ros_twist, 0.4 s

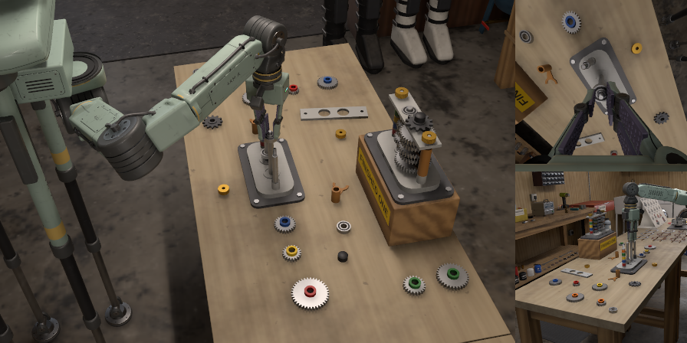R 641 -134 158, 1 0 -100, -86 51 -1, 18. Base. Camera 438 -1233 1054, 11 73 -68, 98 -19 -4

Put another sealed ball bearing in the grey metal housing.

twist: {linear: {x: -0.001, y: 0.000, z: -0.082}, angular: {x: 0.00, y: 0.00, z: 0.00}}
gripper: {position: 0.018}
cmd_vel: {linear: {x: 0.000, y: 0.000}, angular: {z: 0.000}}
